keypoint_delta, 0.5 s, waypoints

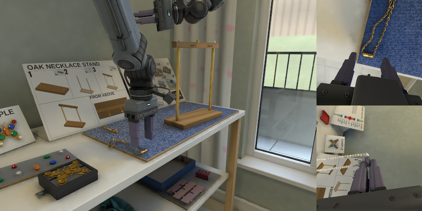R -75 -102 743, -96 14 -23, -14 -99 -3, 9. L -48 252 610, 0 100 0, 58 0 81, 54. Base. Camera 1108, 0 24 97, 100 0 0

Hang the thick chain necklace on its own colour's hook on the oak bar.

R500500500499491500501509500 L500534499500501501498501503 B500500500
